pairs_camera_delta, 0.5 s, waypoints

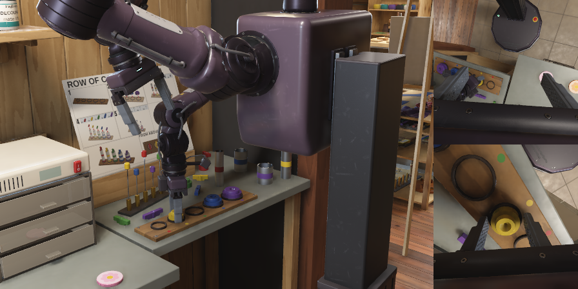R -114 193 1518, 1 96 29, 27 28 -92, 53. L -139 -61 1182, 38 87 32, -54 49 -69, 110. Base. Camera 654, -1 -96 -29

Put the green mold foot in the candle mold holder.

R: position x=+0 y=-44 z=+13 rotation rx=+0.1 ry=+3.5 rz=+2.8 grip=+13 | L: position x=+0 y=+0 z=+0 rotation rx=+0.0 ry=+0.0 rz=+0.0 | base forward=+0 left=+0 turn_left=+0.0
